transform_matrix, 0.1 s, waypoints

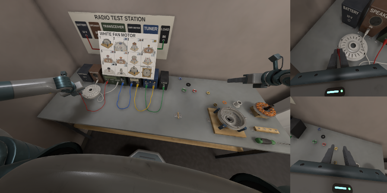R 644 -470 230, 65 12 -75, 18 -98 0, 37. L 504 581 77, 39 37 -84, 68 -73 -1, 11. Base. Camera 126 11 662, 58 9 -81, 15 -99 0
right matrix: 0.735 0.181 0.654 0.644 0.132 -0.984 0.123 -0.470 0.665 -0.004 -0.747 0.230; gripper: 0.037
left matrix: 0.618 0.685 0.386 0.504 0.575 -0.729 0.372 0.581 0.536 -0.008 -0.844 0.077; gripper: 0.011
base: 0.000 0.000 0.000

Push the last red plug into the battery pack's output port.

right matrix: 0.735 0.179 0.654 0.644 0.132 -0.984 0.121 -0.469 0.665 -0.003 -0.747 0.230
left matrix: 0.752 0.434 0.497 0.550 0.362 -0.901 0.239 0.612 0.552 0.000 -0.834 0.079; gripper: 0.000
